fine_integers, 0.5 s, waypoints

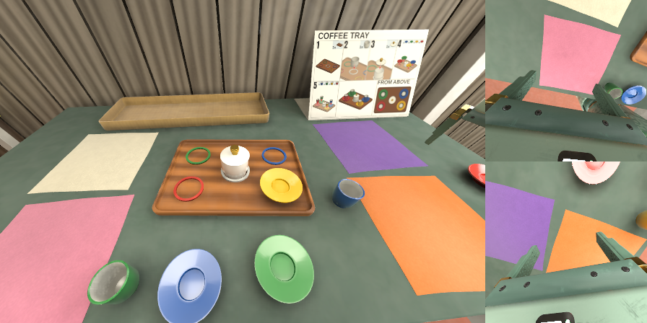R 470 -510 114, 12 -11 -99, -88 -47 -5, 110. L 397 398 182, 0 0 -100, 0 -100 0, 110. Base. Head -6 46. Camera 266 -8 352, 69 -7 -72, -10 -100 0
46955,-50959,11384,26476,-16046,2494,11000,39660,39777,18246,31412,14,-2,11000,0,0,0,-992,8010

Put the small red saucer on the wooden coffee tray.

46367,-61969,10475,23851,-19621,835,11000,39669,39792,18237,31420,15,1,11000,11,0,0,-980,8012
